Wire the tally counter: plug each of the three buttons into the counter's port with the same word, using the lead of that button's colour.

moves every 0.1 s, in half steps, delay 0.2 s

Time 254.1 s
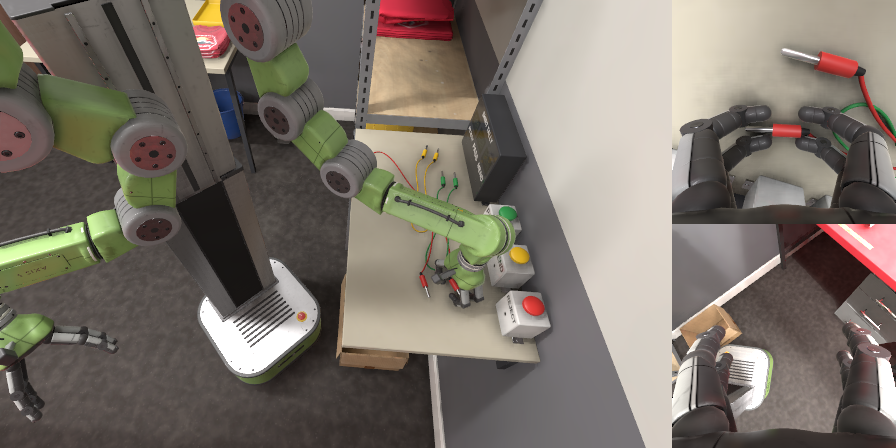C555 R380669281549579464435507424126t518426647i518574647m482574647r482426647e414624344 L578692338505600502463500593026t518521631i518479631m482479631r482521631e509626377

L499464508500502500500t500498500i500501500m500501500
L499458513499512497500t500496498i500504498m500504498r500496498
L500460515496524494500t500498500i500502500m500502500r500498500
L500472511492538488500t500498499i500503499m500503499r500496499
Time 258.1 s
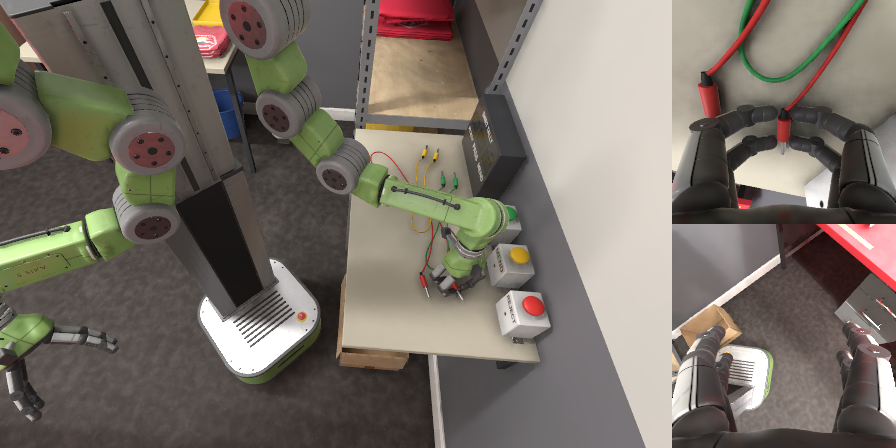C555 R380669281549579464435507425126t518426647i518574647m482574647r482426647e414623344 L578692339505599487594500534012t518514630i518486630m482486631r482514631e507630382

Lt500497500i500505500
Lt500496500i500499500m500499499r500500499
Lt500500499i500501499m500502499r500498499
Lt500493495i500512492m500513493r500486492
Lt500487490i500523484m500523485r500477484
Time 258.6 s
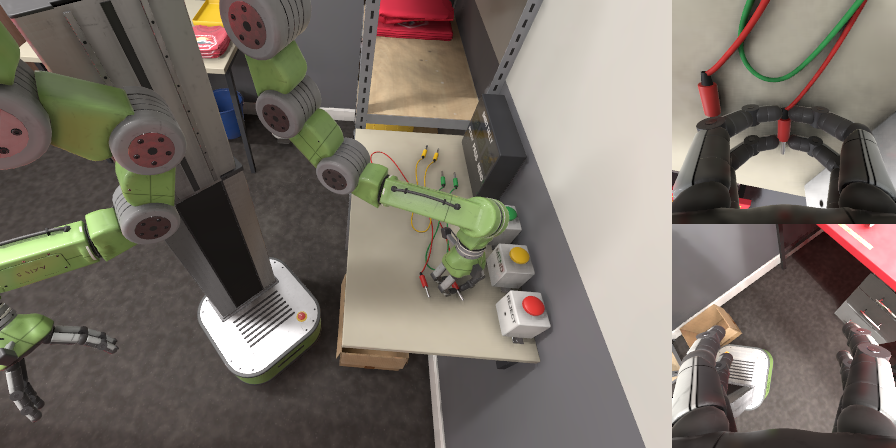C555 R380669281549579464435507424126t518426647i518574647m482574647r482426647e414623344 L578692339505599487594500534005t518511631i518490631m482487631r482512631e507629382

L497492501t500482487i500528478m500529478r500471477
L497482501
L497468497t500485489i500524482m500527480r500472479
L493458495500498500500t500488492i500519487m500522485r500477484
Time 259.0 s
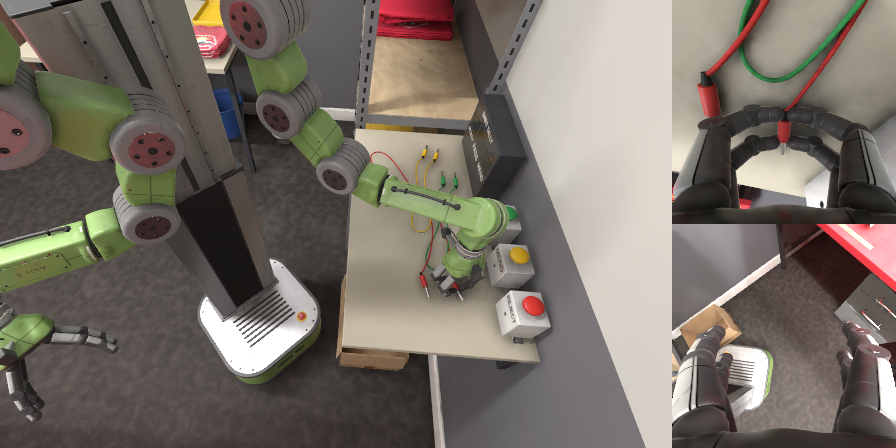C555 R380669281549579464435507424126t518426647i518574647m482574647r482426647e414623344 L578691339505599487594500534001t518509629i518492629m482488630r482512631e506630382

L492450488497490497500t500489493i500519488m500522486r500477485
L489448478496480494500t500488492i500520486m500523484r500476483
L487456473493470491500i500520487m500522485r500477484
L486468471492460488500t500486491i500522485m500524483r500474482
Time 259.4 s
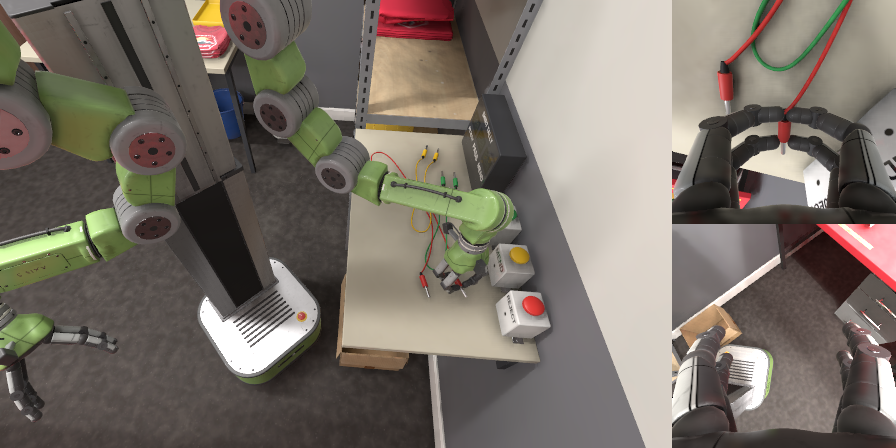C555 R380669281549579464435507424126t518426647i518574647m482574647r482426647e414623344 L578685338505599487594500535001t518509629i518492629m482488630r482512631e505628382

L484480470489452489500t500485490i500523483m500526481r500473480
L488486467485450490500i500524482m500527480r500472479
L489496468484450491500t500483488i500526479m500529477r500470476
L490502466483448493500
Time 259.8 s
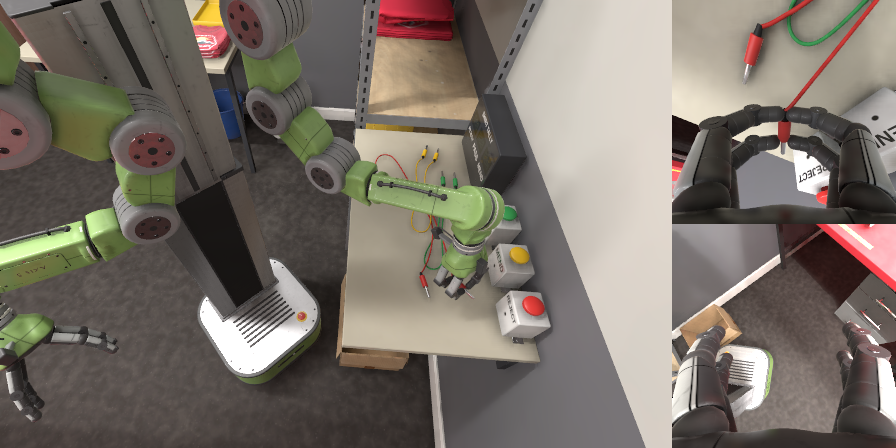C555 R380669281549579464435507425126t518426647i518574647m482574647r482426647e414623344 L575676331518597484580495560001t518509629i518492629m482488631r482512631e500629382

L494510467482448497500
L497516471481450499500
L502522475480452501500
L507524477482452501500
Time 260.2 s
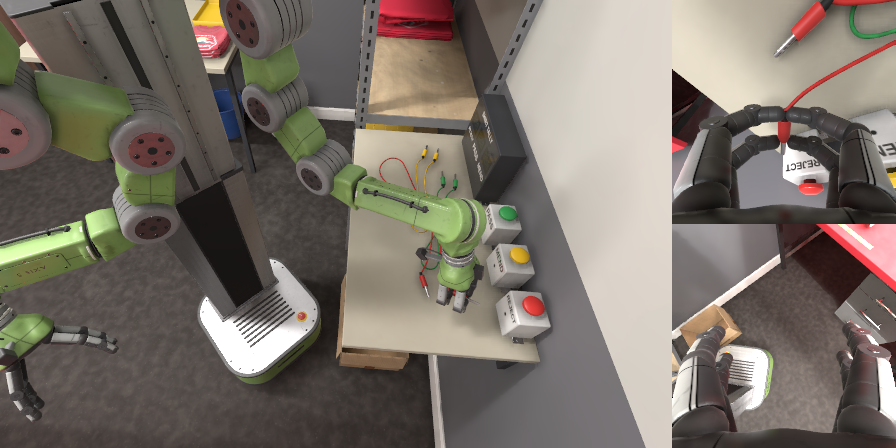C555 R380669281549579464435507425126t518426647i518574647m482574647r482426647e414623344 L574676325528594482556500583000t518509629i518492629m482488631r482512631e496631381

L514524486483456504500
L516522492485464505500
L514518497490476503500
L511508500495486502500
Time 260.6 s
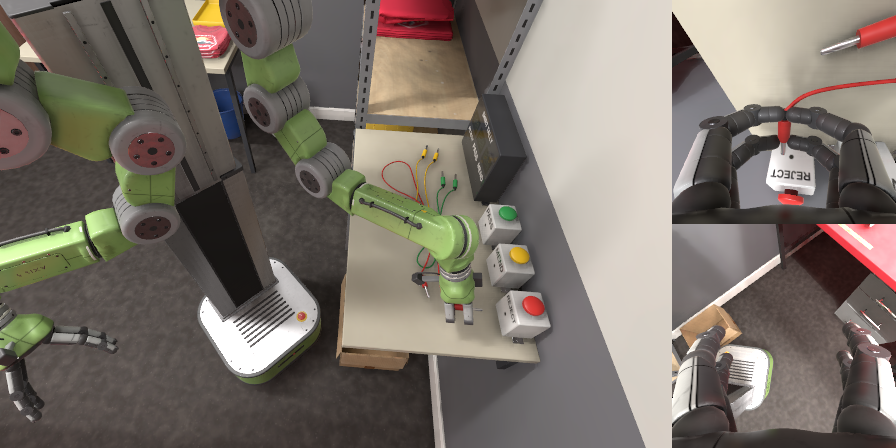C555 R380669281549579464435507424126t518426647i518574647m482574647r482426647e414623344 L576682319533592481520513597000t518509629i518492629m482488631r482512631e496631380

L508504501497494501500
L508502501498498499500
hold
L502498501
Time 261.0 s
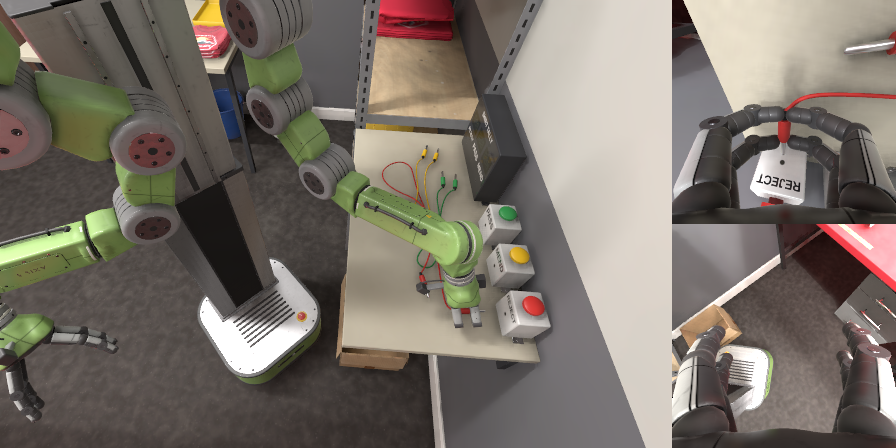C555 R380669281549579464435507424126t518426647i518574647m482574647r482426647e414623344 L579685318534592480507518598000t518509629i518492629m482488631r482512631e497631379

hold
hold
L509496499509500510500
L520492499518500518500
L527490498521500522500
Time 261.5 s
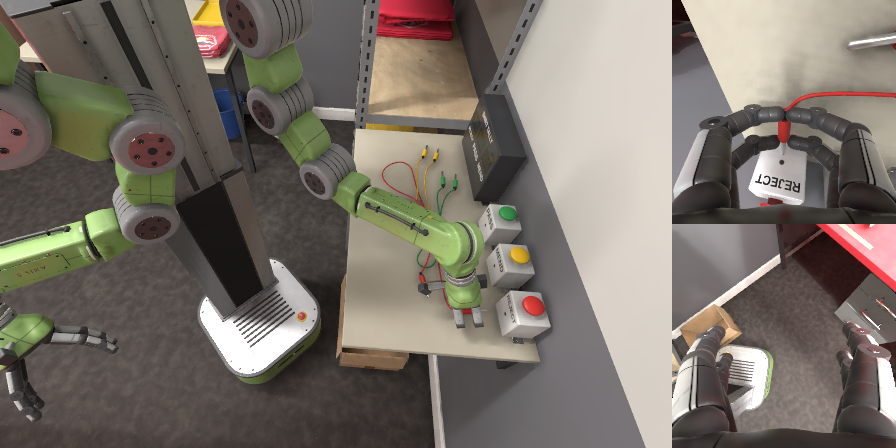C555 R380669281549579464435507424126t518426647i518574647m482574647r482426647e414623344 L580685318534592480507518598000t518509629i518492629m482488631r482512631e498631379

L525492497520502521500
L525492497517502518500
L524492499514500514500
L523494503
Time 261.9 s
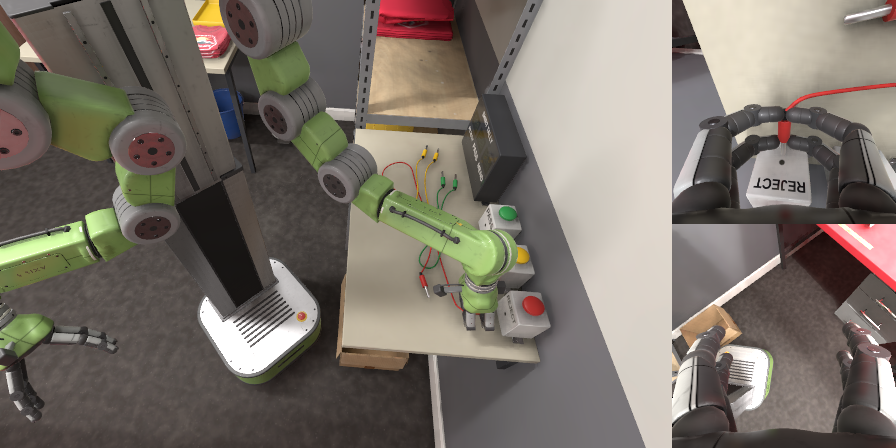C555 R380669281549579464435507424126t518426647i518574647m482574647r482426647e414623344 L584684318521597493506506600000t518509629i518492629m482488631r482512631e510623370

L521494502
L522496500500500500500
L524496499
L527496498
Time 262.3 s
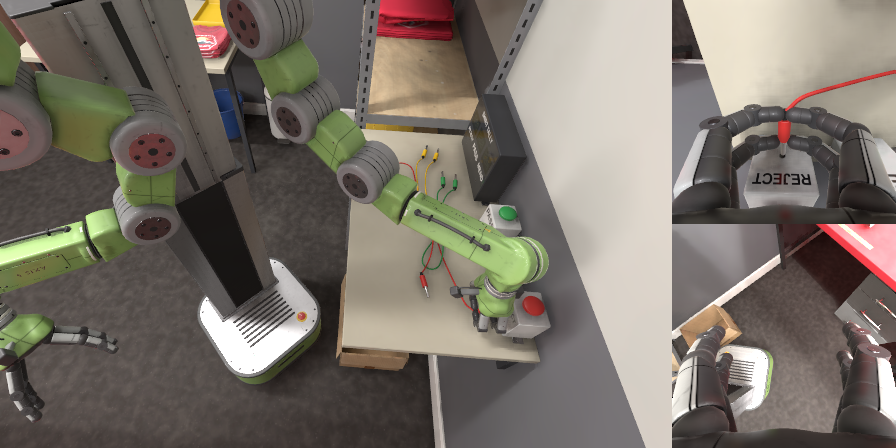C555 R380669281549579464435507424126t518426647i518574647m482574647r482426647e414623344 L589684318515599499506500600000t518509629i518492629m482488631r482512631e518616365

L524496499
L519496501
hold
L506496500
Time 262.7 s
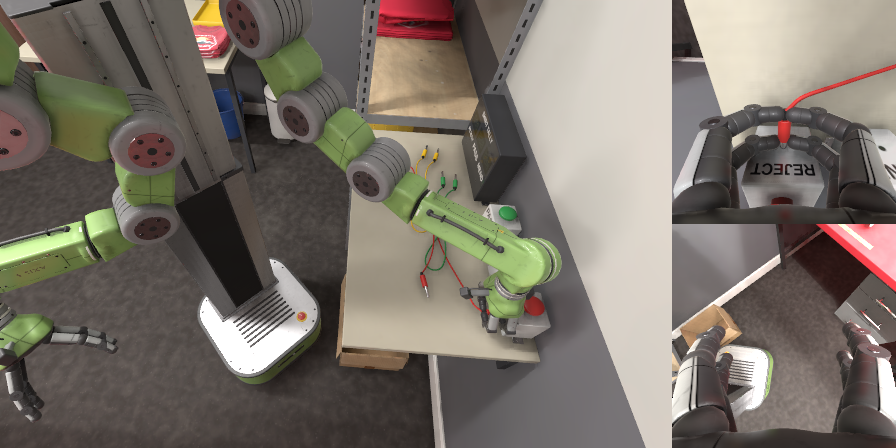C555 R379669281549579464435507425126t518426647i518574647m482574647r482426647e414623344 L594684317514599499506500600000t518509629i518492629m482488631r482512632e523612363

hold
Li500526480m500529477
L504496502t500488492i500519486m500523484r500477483
L502496501500500500500t500499498i500505496m500508494r500491493
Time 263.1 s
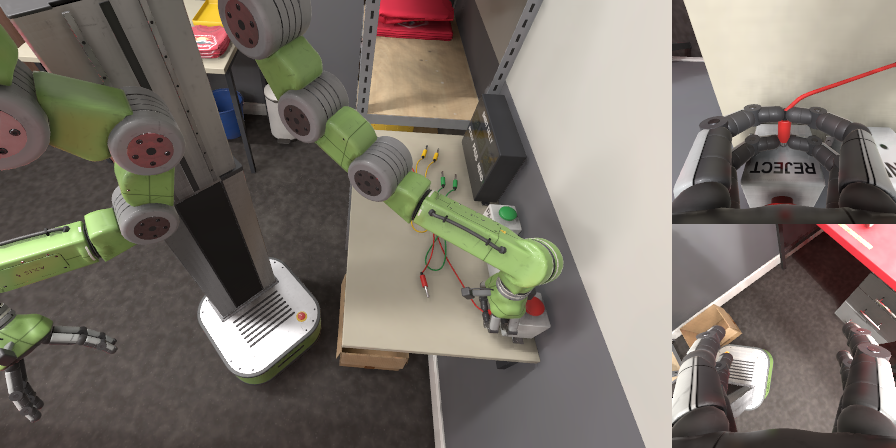C555 R379669281549579464435507425126t518426647i518574647m482574647r482426647e414623344 L594684317514599499506500600000t518509629i518492629m482488631r482512632e523612362

Lt500506501i500493501m500497499r500503498
L497496501t500507502i500491501m500495500r500505499
L490496503t500507502i500490502m500494500
L479500504499500502500i500494501m500496500
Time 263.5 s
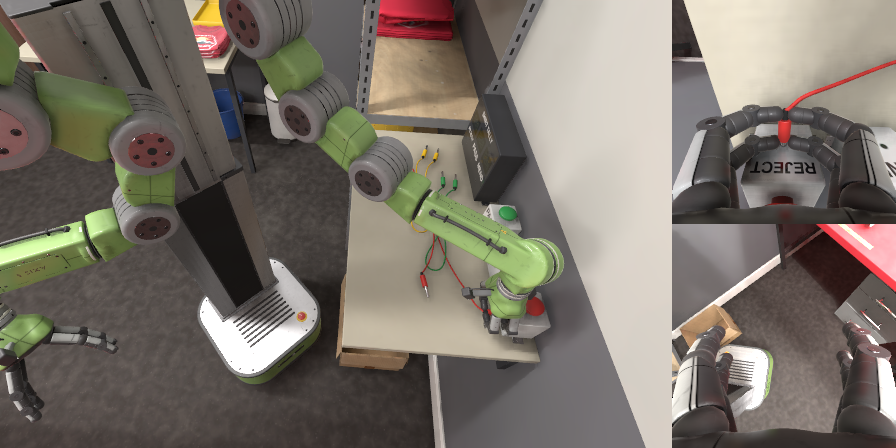C555 R380669281549579464435507424126t518426647i518574647m482574647r482426647e414623344 L594683317514599499506500600006t518512629i518490629m482488630r482513630e523612362

L471500503500500504500t500501500i500499500m500499500r500501500
L464500503500502504500
L464500503500502504500t500498499
L468502504t500495500i500503500m500502500r500497500
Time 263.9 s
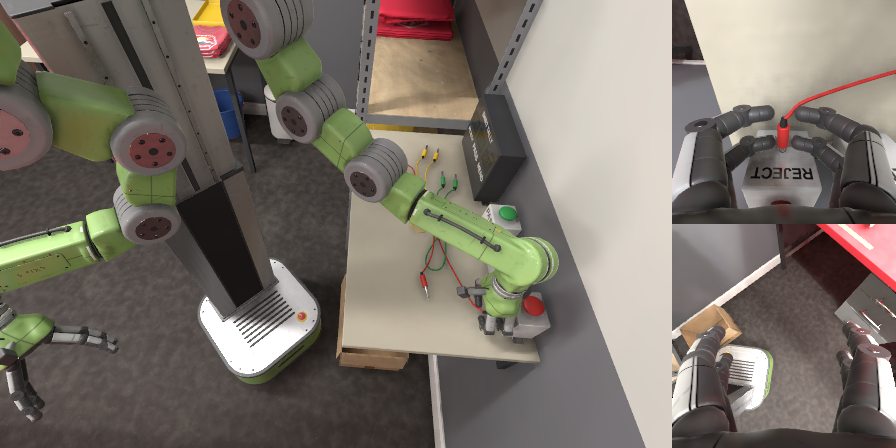C555 R380669281549579464435507424126t518426647i518574647m482574647r482426647e414623344 L591683318513599499506500600019t518517631i518483631m482483630r482516630e521613364

L476502501501500503500t500494500i500505500m500505500r500495500
L484500502i500505500
Lt500497500i500505500m500505500r500495500
Lt500500498i500503498m500502498r500497498
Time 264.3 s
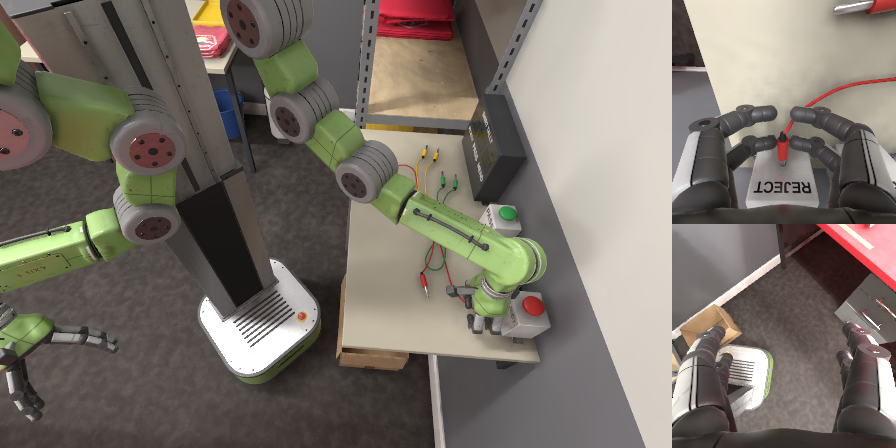C555 R380669281549579464435507425126t518426647i518574647m482574647r482426647e414623344 L585684318511599499507500600010t518512631i518486631m482486630r482513631e517616365

L504500500t500496496i500509494m500509494r500490494
L511500500t500491493i500515489m500517488r500483488
L517498500t500490494i500515490m500518488r500482488
L522496500t500495497i500508495m500516490r500484489
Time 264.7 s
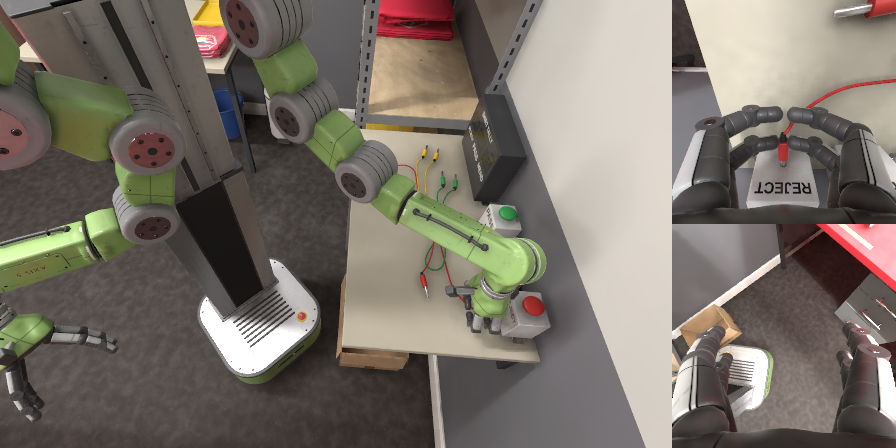C555 R380669281549579464435507425126t518426647i518574647m482574647r482426647e414623344 L585684318510599500507499600000t518509628i518493627m482488630r482512630e517616365

L523496501t500499500i500503499m500510495r500489494
L526494500t500504502i500496502m500504498r500496498
Lt500506503i500493503m500501500r500499499
L511498500i500494503
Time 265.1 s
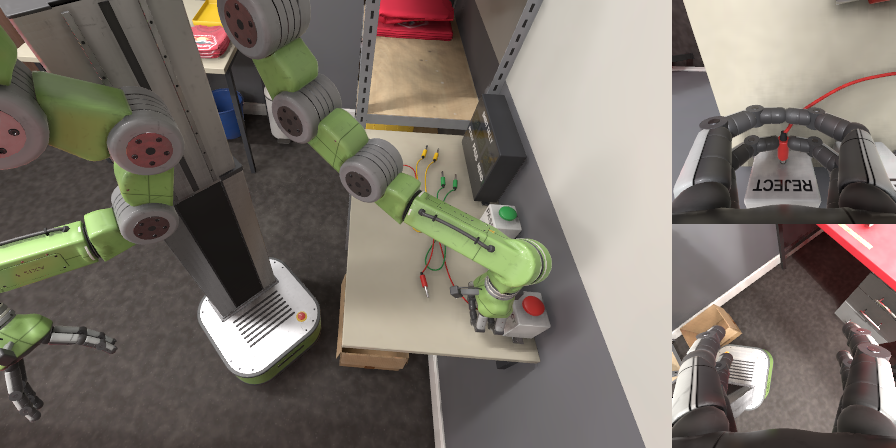C555 R379669281549579464435507425126t518426647i518574647m482574647r482426647e414623344 L588684318510599500507499600000t518507627i518495626m482488630r482512630e520614364

Lt500494497i500508496m500514493r500486493
Lt500485492i500520487m500523485r500476485
Lt500482488i500525481m500528479r500472479
Lt500487491i500520485m500527480r500473480
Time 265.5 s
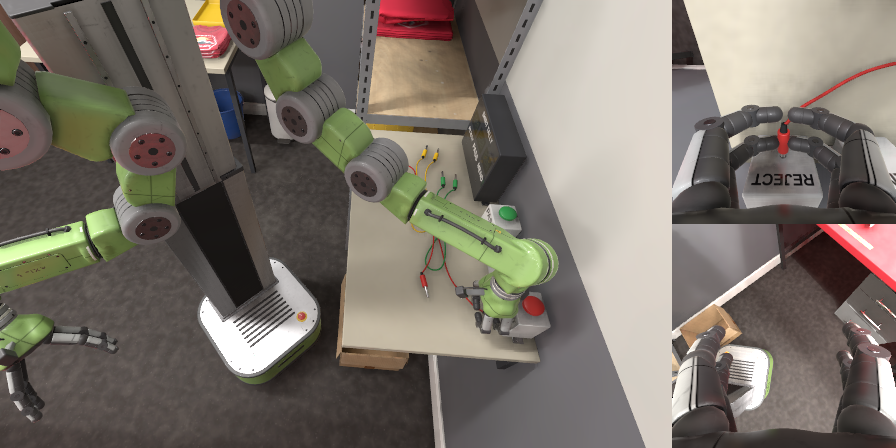C555 R380669281549579464435507424126t518426647i518574647m482574647r482426647e414623344 L590684318510599500507499600000t518508628i518494627m482488630r482512630e521613363

Lt500494496i500512492m500519488r500481488
L497498501t501504501i500498500m500505496r500495496
Lt501510503i500489503m500497500r500504500
L496498500t500510503i500488504m500496500r500505500
L491498501m500495501r500505501
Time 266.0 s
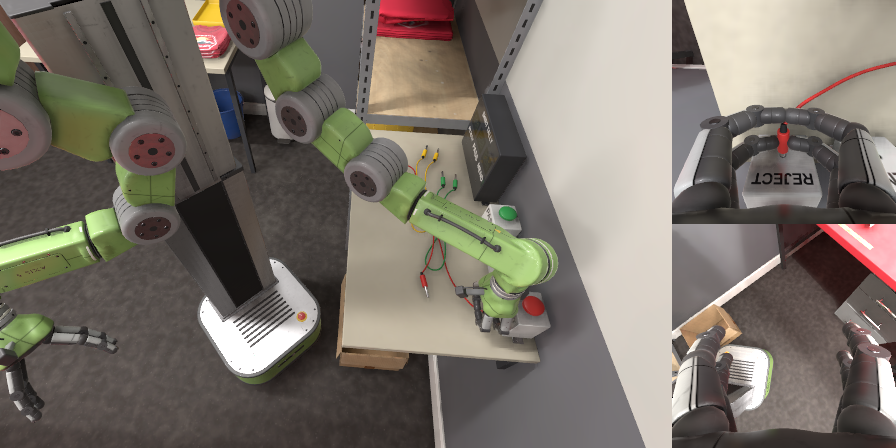C555 R380669281549579464435507424126t518426647i518574647m482574647r482426647e414623344 L590684318511599500507500600000t518508627i518495627m482488630r482512630e521613363

L486498503t500504502m500497501
L483500504m500499500r500501500
L482498501t500500501i500500501
L482498501t500499500i500501500r500499500
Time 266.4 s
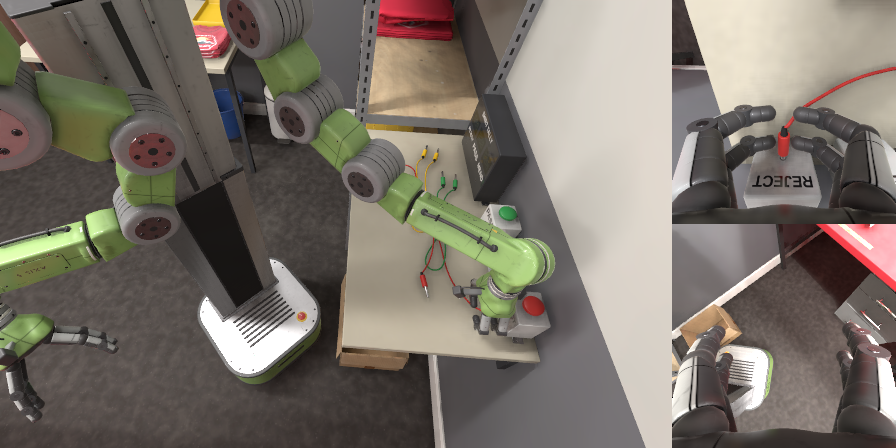C555 R380669281549579464435507424126t518426647i518574647m482574647r482426647e414623344 L588684318511599500507500600017t518517630i518484631m482483631r482517631e520614364

L486498503t500494500i500504500m500504500r500496500
L490500503i500506499m500505500r500495500
L493500501r500495500
Li500502500r500498500
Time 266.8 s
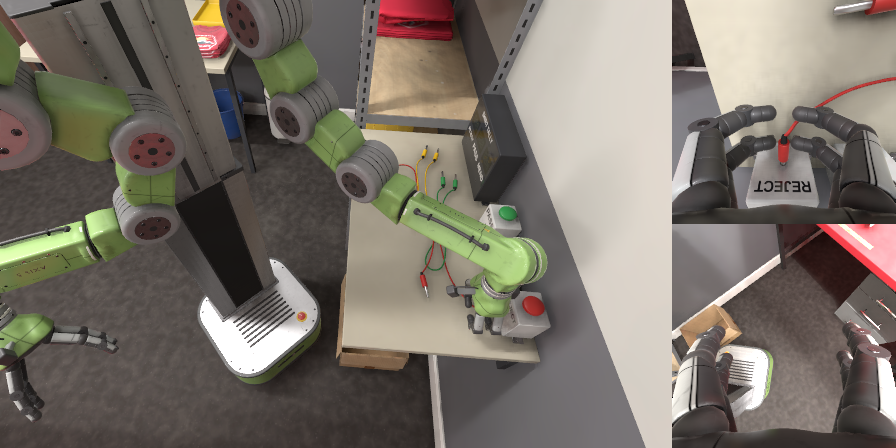C555 R380669281549579464435507425126t518426647i518574647m482574647r482426647e414623344 L585684318511599500507500600013t518514631i518485631m482485630r482515630e517616365

L499498502t500496497i500508496m500508496r500492496
L506498500t500498499i500501500m500502500r500498500
L513498501t500496497i500507496m500507496r500493496
L517496500t500493495i500511493m500513492r500486492
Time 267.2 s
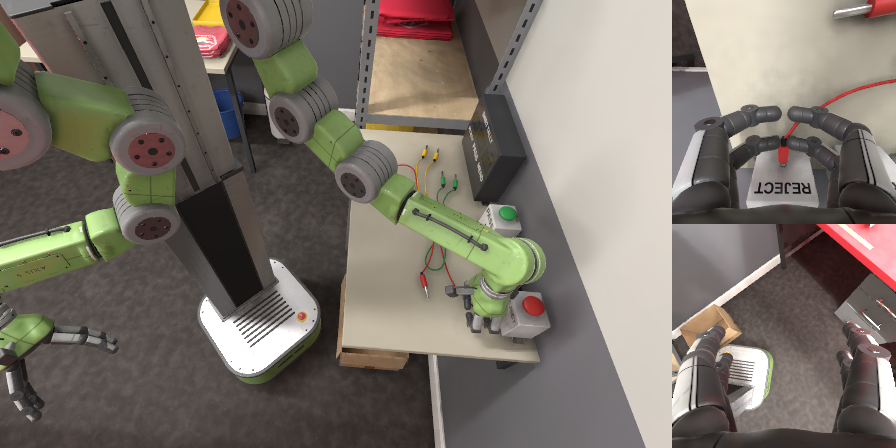C555 R380669281549579464435507424126t518426647i518574647m482574647r482426647e414623344 L585684318511599500507500600005t518511631i518490630m482489630r482511630e517616365

L524496499t500492494i500514491m500516490r500484490
L530496499t500489492i500517487m500522484r500478484
L530496499t500493496i500512493m500517490r500482489
Lt500498499i500505497m500511494r500488493
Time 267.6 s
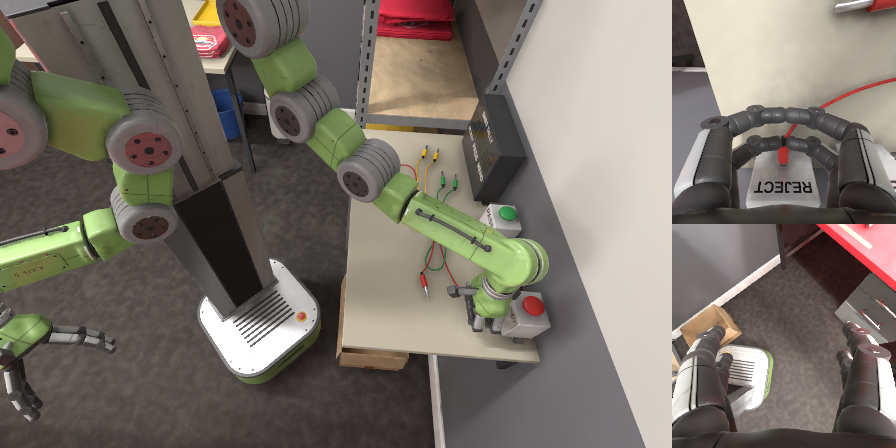C555 R379669281550579464435507425126t518426647i518574647m482574647r482426647e414623344 L586684318510599500507499600000t518507627i518495627m482490629r482510630e519615364

Lt500502501i500499500m500505498r500494497
Lt500505502i500495502m500501500r500498499
L515496500
Lt500502501i500498501m500502499r500497499
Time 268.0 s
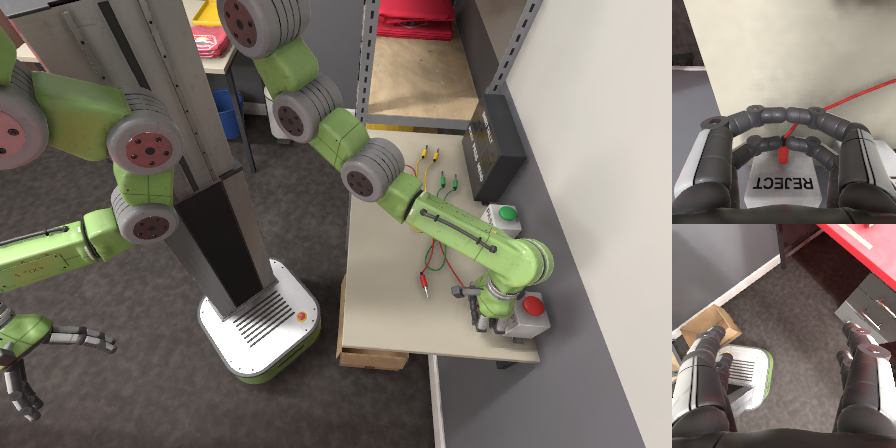C555 R379669281550579464435507425126t518426647i518574647m482574647r482426647e414623344 L588684318510599500507499600000t518507628i518495627m482491629r482510630e520614363

Lt500493496i500510494m500513493r500486492
L513496501t500485490i500521485m500522484r500477484
L506496502t500484488i500522482m500525480r500474479
L497496501t500489492i500517487m500524482r500475482
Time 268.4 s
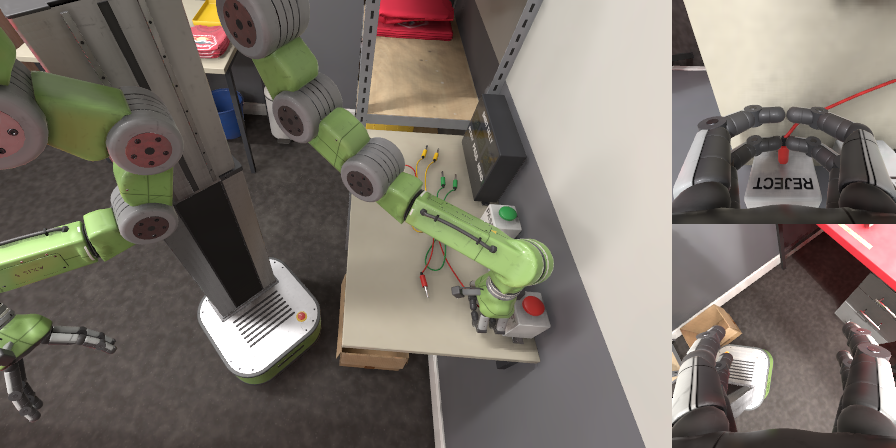C555 R379669281550579464435507425126t518426647i518574647m482574647r482426647e414623344 L588684318510599500507499600000t518508628i518495627m482491629r482510629e521613363

L495496502t500493496i500512492m500519487r500480487
L495498502t500498498i500507495m500514491r500485491
L495498502t500502500i500501499m500508495r500491495
Lt500506503i500494502m500502499r500498499
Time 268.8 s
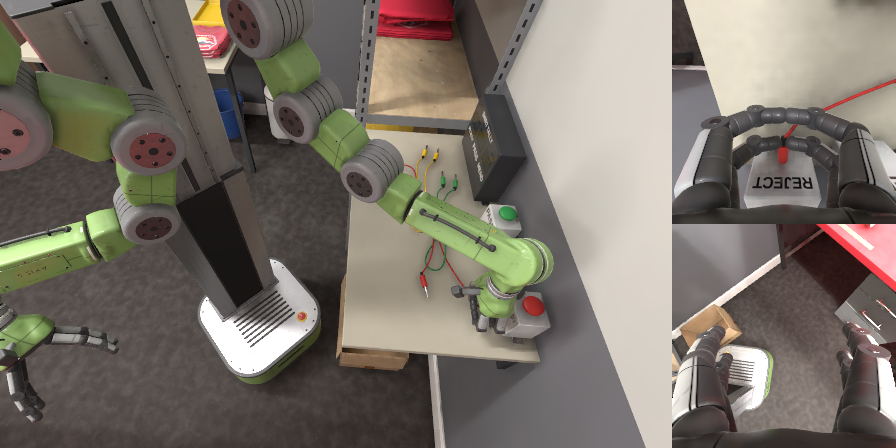C555 R380669281549579465435507424126t518426647i518574647m482574647r482426647e414623344 L588684318511599500507500600000t518506627i518496627m482490630r482510630e519614364

Lt500500501i500500501m500507496r500492496
Lt500491496i500511493m500518489r500482488
Lt500483489i500522484m500526480r500474480
Lt500487490i500519485m500525481r500475480e500506500
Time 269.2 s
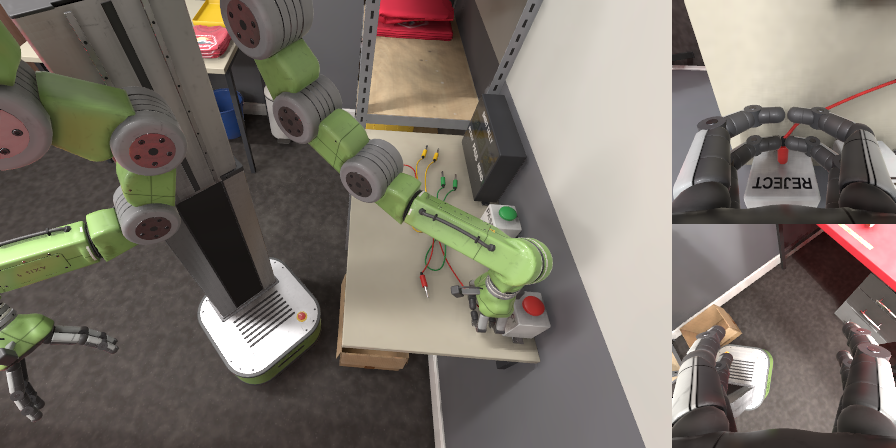C555 R380669281549579464435507424126t518426647i518574647m482574647r482426647e414623344 L588684318511599500507500600000t518510628i518494627m482490630r482509630e519615364

L497496501t500497497i500507494m500513490r500487490
L499486502t500509503i500492502m500497499r500503499
L502472505t500514505i500485504m500490501r500511501
L506456517t500511505m500489501r500512501
